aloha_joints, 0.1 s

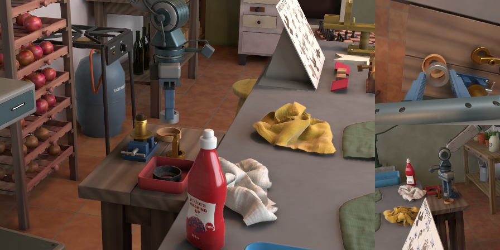R joints -19 41 -15 85 12 55 155, 638 86 73, 1 0 -100, 41 -91 0, 43. Torso joints 357. Camera 1192 -1163 565, -35 86 -36, 92 38 2
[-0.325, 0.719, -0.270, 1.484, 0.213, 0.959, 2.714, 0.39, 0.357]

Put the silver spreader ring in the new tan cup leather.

[-0.334, 0.744, -0.261, 1.507, 0.221, 0.912, 2.719, 0.31, 0.358]
